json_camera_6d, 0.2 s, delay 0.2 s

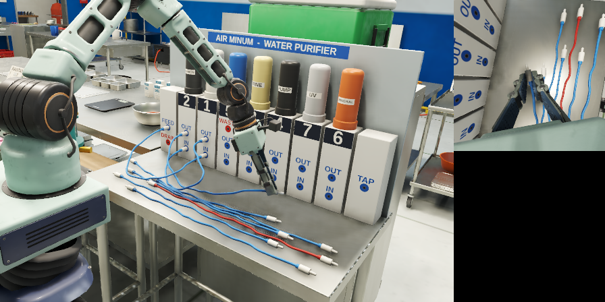R 121 98 1082, 38 89 25, -21 34 -91, 13. Base. Camera 563, 5 -93 -36
{"arm": {"position": [0.121, 0.098, 1.082], "rotation": [0.901, -0.293, -0.320, -0.213, 0.344, -0.914], "gripper": 0.013}, "base": [0.000, 0.000, 0.000]}

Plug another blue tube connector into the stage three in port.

{"arm": {"position": [0.107, 0.032, 1.082], "rotation": [0.920, -0.384, -0.079, 0.071, 0.360, -0.930], "gripper": 0.000}, "base": [0.000, 0.000, 0.000]}
